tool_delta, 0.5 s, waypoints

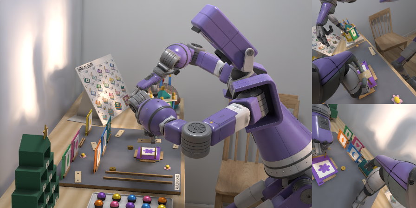R -9 591 1961, 0 100 0, -93 0 -37, 96, tips 15 -12 123, 24 105 124, 6 106 125, -10 40 66. L 34 674 1743, 21 98 -1, -7 0 -100, 7, tips 17 -31 107, 18 -61 107, 7 -45 63, -10 -43 56. Base. Camera 763, 2 28 96, 100 -6 0

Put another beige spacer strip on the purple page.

R500500500i500500501m500500500r500500500 L496497513500500498498t500499497i500502500m500500500r500501501 B500500500
